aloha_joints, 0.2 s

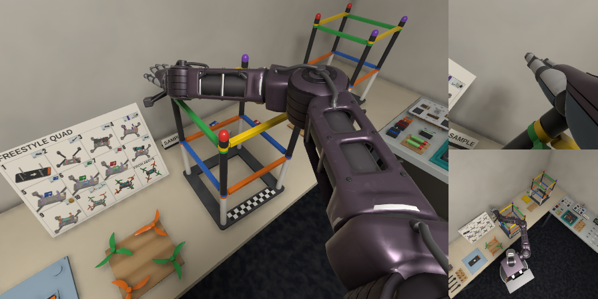R joints 91 30 -99 79 34 -46 73, 704 -90 1118, 42 3 -90, 90 8 43, 24, tips 47 87 62, 22 120 81, 4 129 86, -15 121 82, -33 103 72. Torso joints 760. Base. Head -23 47. Camera 122 -32 1482, 63 -26 -73, -39 -92 0
[1.595, 0.517, -1.733, 1.376, 0.592, -0.807, 1.275, 0.30, 0.047, 0.087, 0.062, 0.022, 0.120, 0.081, 0.004, 0.129, 0.086, -0.015, 0.121, 0.082, -0.033, 0.103, 0.072, 0.760, 0.000, 0.000, 0.000, -0.399, 0.821]

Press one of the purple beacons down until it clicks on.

[1.561, 0.506, -1.734, 1.342, 0.563, -0.780, 1.289, 0.30, 0.047, 0.088, 0.063, 0.022, 0.120, 0.082, 0.004, 0.128, 0.086, -0.015, 0.121, 0.083, -0.033, 0.103, 0.072, 0.760, 0.000, 0.000, 0.000, -0.399, 0.823]
